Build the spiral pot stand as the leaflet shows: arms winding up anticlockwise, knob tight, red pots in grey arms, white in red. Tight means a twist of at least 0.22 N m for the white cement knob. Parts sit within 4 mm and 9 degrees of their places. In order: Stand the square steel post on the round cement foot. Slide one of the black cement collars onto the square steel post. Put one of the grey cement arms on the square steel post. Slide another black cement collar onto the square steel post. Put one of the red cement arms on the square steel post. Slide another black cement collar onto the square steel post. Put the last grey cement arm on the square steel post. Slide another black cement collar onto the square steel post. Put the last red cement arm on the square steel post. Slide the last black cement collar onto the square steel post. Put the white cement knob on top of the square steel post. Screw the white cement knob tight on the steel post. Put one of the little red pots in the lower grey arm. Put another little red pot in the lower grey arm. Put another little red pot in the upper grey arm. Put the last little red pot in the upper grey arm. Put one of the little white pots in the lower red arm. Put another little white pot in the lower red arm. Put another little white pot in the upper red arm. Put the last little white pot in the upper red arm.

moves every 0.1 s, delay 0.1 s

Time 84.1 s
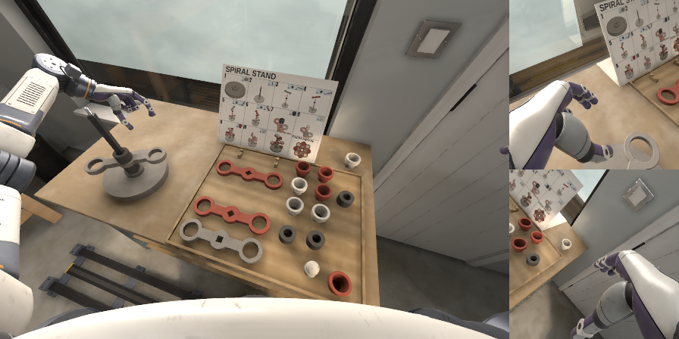C552 R611560294500600500498500600096t515488623i521606624m504606625r487607622l472604602e637568215 L403600381541588475451498413070t515496624i523411626m507411625r490460566l479461559e386563294 E500552

L547477530501491501500
L551482524501490501500
L555488517501490501500
L557497505501489501500e496502498
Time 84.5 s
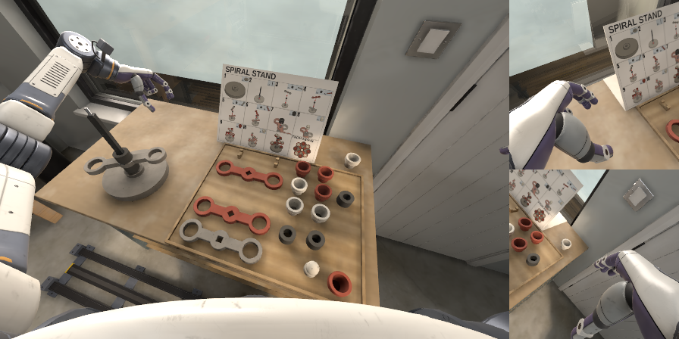C552 R611560294500600500498500600096t515488623i521606624m504606625r487607622l472604602e637568215 L420591393542589481462498408070t515496624i523411626m507411625r490460566l479461559e392559300 E500552

L556505494500490501500e491504492
L553515481500490501500e484507486
L549521473501491500500e483509485
L544527467501491500500
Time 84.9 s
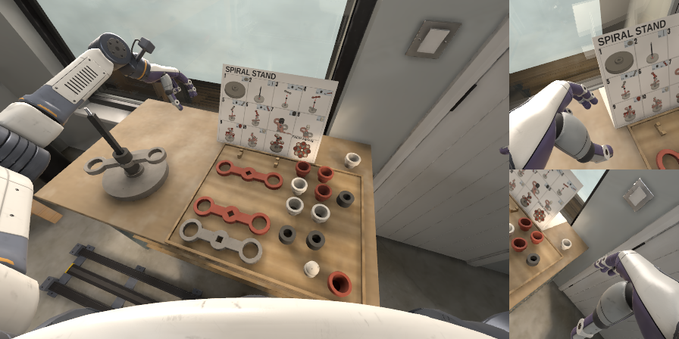C552 R611560294500600500498500600096t515488623i521606624m504606625r487607622l472604602e637568215 L444593392543590488476498403070t515496625i523411626m507411625r490460566l479461559e388561296 E500552

L541528465500492500500
L540529463500493500500
L539528463500493500500
L539529463500493501500
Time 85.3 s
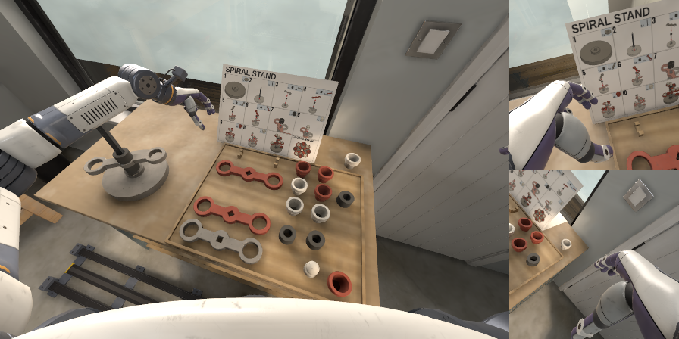C552 R611560294500600500498500600096t515488623i521606624m504606625r487607622l472604602e637568215 L458603380543590492485499401070t515496625i523411626m507411625r490460566l479461559e385564293 E500552

L539529463500493501500
L540529463500493501500
L539529464500493500500
L539530467500494500500
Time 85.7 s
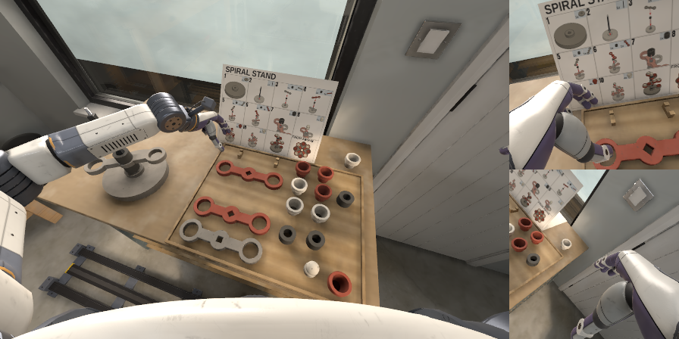C552 R611560294500600500498500600096t515488623i521606624m504606625r487607622l472604602e637568215 L473614367543590497494499400070t515496624i523411626m507411625r490460566l479461559e385570292 E500552

L537531472500495500500e519524507
L533529480e520521508
L525525488e518517507
L515516494
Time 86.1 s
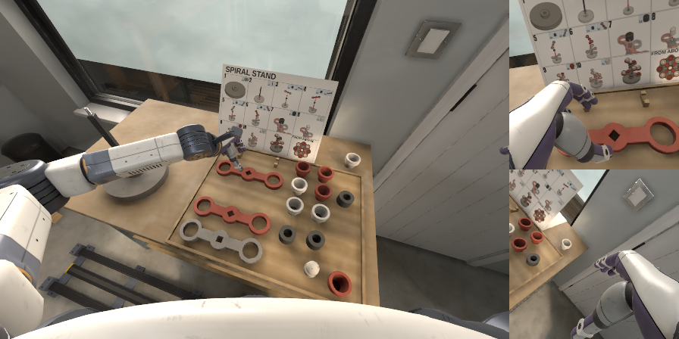C552 R611560294500600500498500600096t515488623i521606624m504606625r487607622l472604602e637568215 L487625356543590500501499400070t515496625i523411626m507411625r490460566l479461559e392578294 E500552

hold
hold
hold
L500509500
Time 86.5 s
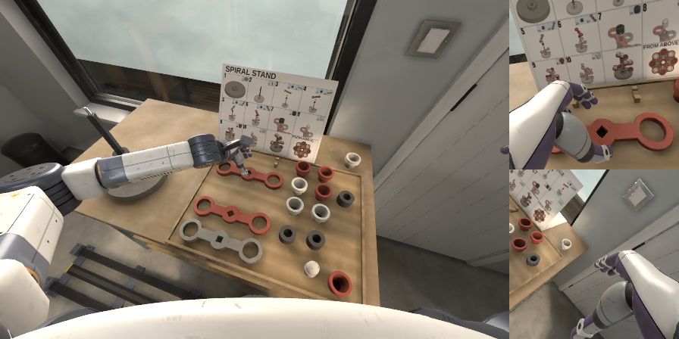C552 R611559294500600500498500600096t515488623i521606624m504606625r487607622l472604602e637568215 L491629355543590500501499400070t515496625i523411626m507411625r490460566l479461559e394581295 E500552

L500519500
L500527499
L499527500
L499524499
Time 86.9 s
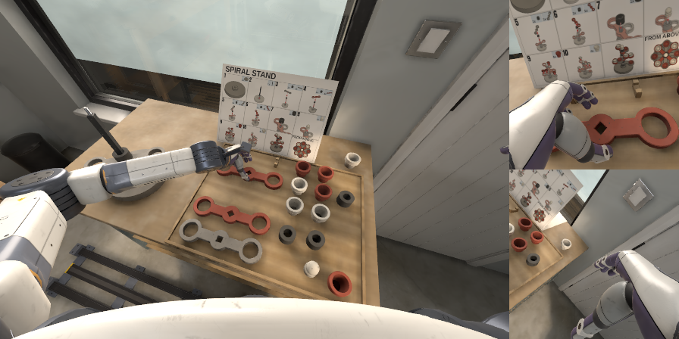C552 R611560294500600500498500600096t515488623i521606624m504606625r487607622l472604602e637568215 L491635354543590499501499400070t515496625i523411626m507411625r490460566l479461559e395584294 E500552

L500518500
L500510500
hold
L500503499
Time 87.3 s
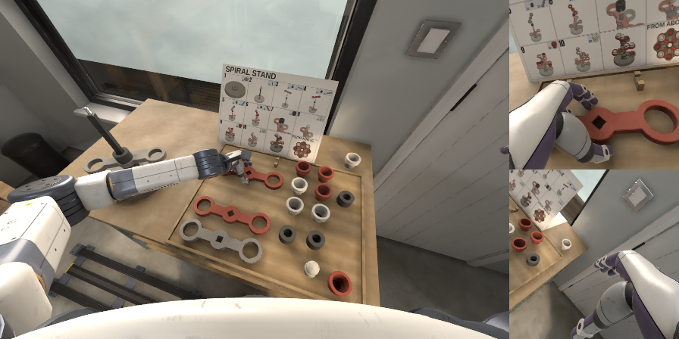C552 R611559294500600500498500600096t515488623i521606624m504606625r487607622l472604602e637568215 L491641355543590500501500400070t515496625i523411626m507411625r490460566l479461559e396588293 E500552

hold
Lm499499501
Lt500495500i500504500m499505501
hold
hold
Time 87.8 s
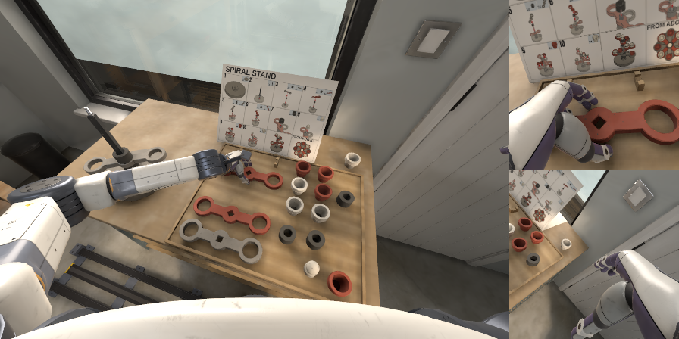C552 R611560294500600500498500600096t515488623i521606624m504606625r487607622l472604602e637568215 L491641355543590501501500400067t515494625i523412626m507412625r490460566l479461559e396588293 E500552

Lt500496500i500504500m499505500
Lt500496500i500504500
Li500504500m499500500
Lt499496500i500504500
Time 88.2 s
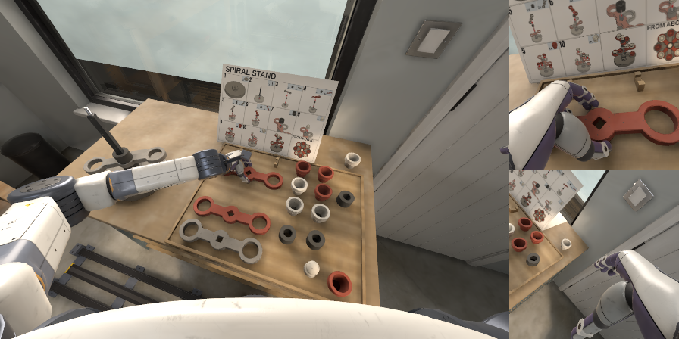C552 R611560294500600500498500600096t515488623i521606624m504606625r487607622l472604602e637568215 L491641355543590501501500400059t516489625i523417626m507414625r490460566l479461559e396588293 E500552

Li500504500
Lt500496500i500505500
Lt500502500i500505500
Lt500494499i500503499m500504500
Lt501480497i499509499m500510499r500500498l500500498
Lt502466492i499515497m499516497r500500497
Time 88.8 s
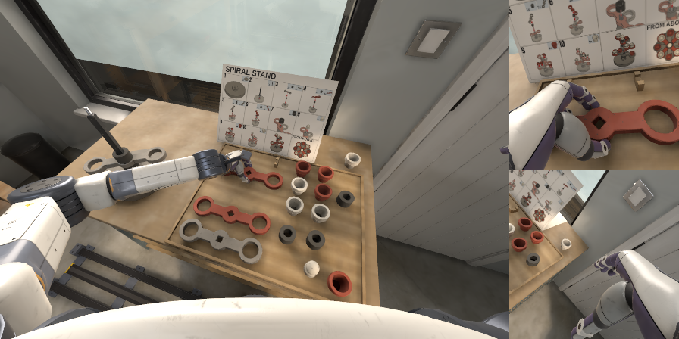C552 R611560294500600500498500600096t515488623i521606624m504606625r487607622l472604602e637568215 L491641355543590500501500400056t515488625i524421626m507413625r490460566l479461559e396588293 E500552

Lt503465491i498518497m499517497l501500497
L500494500t503464490i498524495m499512498r500500497e499493503
L500481500i498525495r500500497l501499498e497487505
L497465500500499500500l501500498e493481505
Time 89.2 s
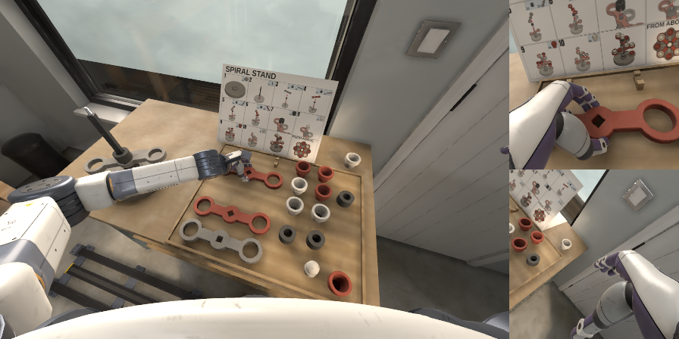C552 R611560294500600500498500600096t515488623i521606624m504606625r487607622l472604602e637568215 L491641354543590500501499400047t515483624i524420626m506421624r490460563l479461556e396587293 E500552

L491454499500496500500t506465489r500500497l500500498e489479503
L479452498500492500500e483479497
L465456496500487500500r500499497l500500498e477480490
L454460496500483500500e472480484
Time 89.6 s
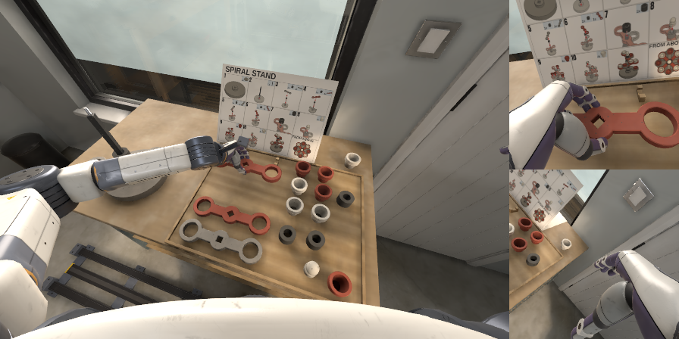C552 R611560294500600500498500600096t515488623i521606624m504606625r487607622l472604602e637568215 L487627354543591502506499400047t513483624i525421626m506421624r490460560l479460554e392580294 E500552

L449464494500480500500e472481481
L449465494500480500500t507465489r499499498l500499499e473480480
L449465494500480500500
L449465495500480500500
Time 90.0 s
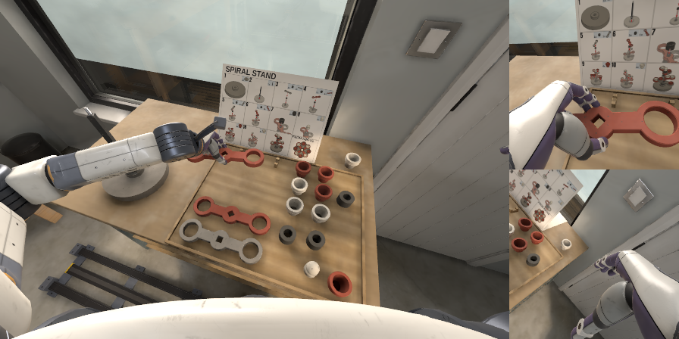C552 R611560294500600500498500600096t515488623i521606624m504606625r487607622l472604602e637568215 L467611352541590513532499405047t514482624i525421626m506421624r490459557l479460552e379571284 E500552

L448465495500480500500r500498499l500499499
L448465495500479500500
L449465495500480500500
L449465495500480500500e485480480
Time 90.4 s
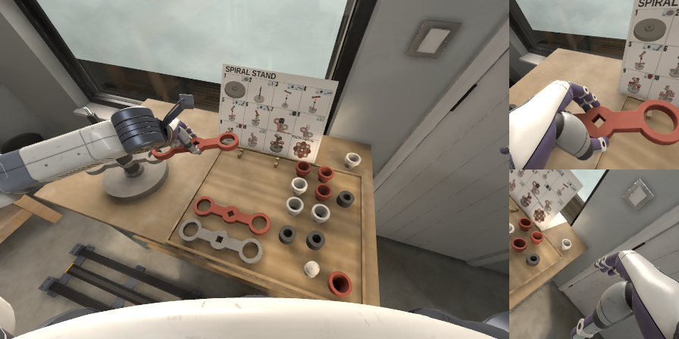C552 R611560294500600500498500600096t515488623i521606624m504606625r487607622l472604602e637568215 L450600350537590522553499415047t515482624i525420626m506421624r490458556l478459551e373566278 E500552

L449465495499480501500e484478480
L449464495500479501500
L449465495500479500500
L449465495500479500500
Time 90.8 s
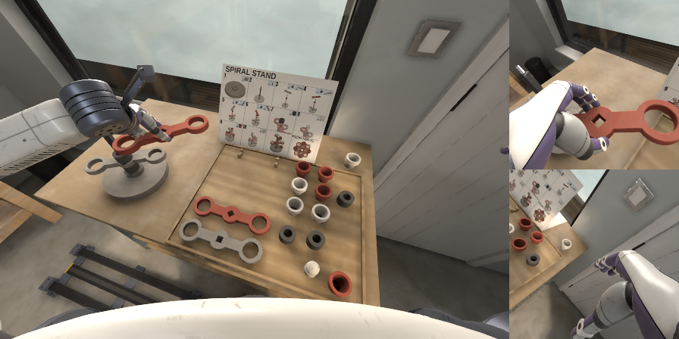C552 R611559294500600500498500600096t515488623i521606624m504606625r487607622l472604602e637568215 L431587348529591531574500432047t515482624i525420626m506421624r490457556l478459551e367559270 E500552

L449465495500480500500
L449464495500480500500
L449464495500480500500
L450466496500480500500
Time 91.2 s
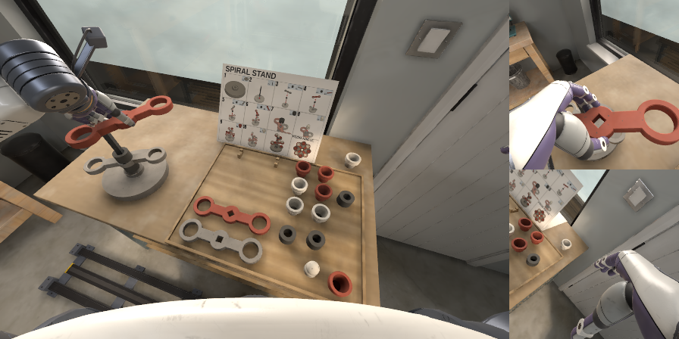C552 R611559294500600500498500600096t515488623i521606624m504606625r487607622l472604602e637568215 L411574346520590538589499454047t515482624i525420626m506421624r490457556l478459551e364554264 E500552

L449469497500481501500t506465489i496525494e495490490
L452477501500486501500e496492490
L455489506500492501500e495495487
L466498508
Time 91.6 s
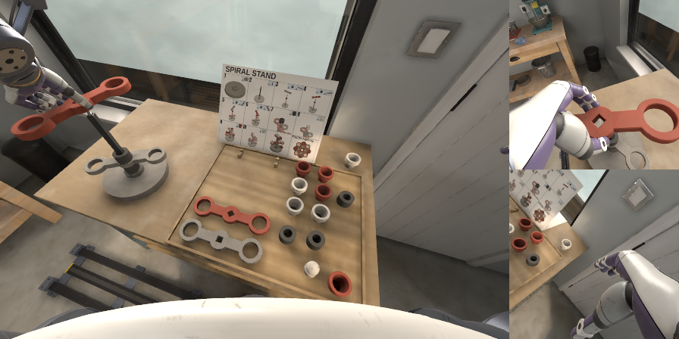C552 R611560294500600500498500600096t515488623i521606624m504606625r487607622l472604602e637568215 L390562345510590541597499477047t516483624i523420626m505421624r490457556l478459551e362550258 E500552

L480500506500499500500
L493499502
hold
hold
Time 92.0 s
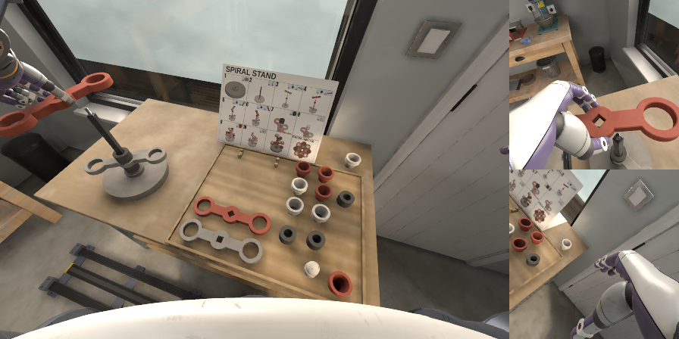C552 R611560294500600500498500600096t515488623i521606624m504606625r487607622l472604602e637568215 L382562347510591541598499479047t516483624i523420626m505422624r490457556l478459551e362550257 E500552

Lt503465489m501510498
hold
L501500501
L509505506500501501500
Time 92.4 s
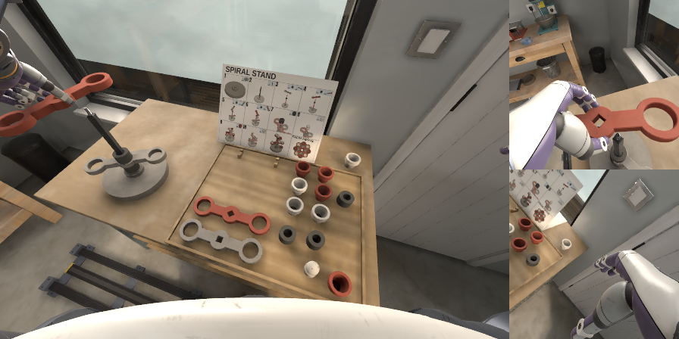C552 R611560294500600500498500600096t515488623i521606624m504606625r487607622l472604602e637568215 L382562347510591541598499479047t515483624i523420626m506421624r490457556l478459551e362550257 E500552

L516511512499501502500
L518517513499501502500
L514520511
L508520505
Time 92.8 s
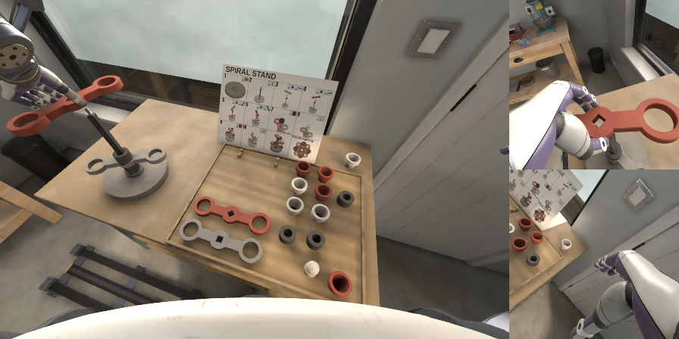C552 R611560294500600500498500600096t515488623i521606624m504606625r487607622l472604602e637568215 L387566351508591540598501478047t515483624i523420626m506421625r490457556l478459551e363552261 E500552

L503518501500501500500
L500514499
L499513499
L500517499
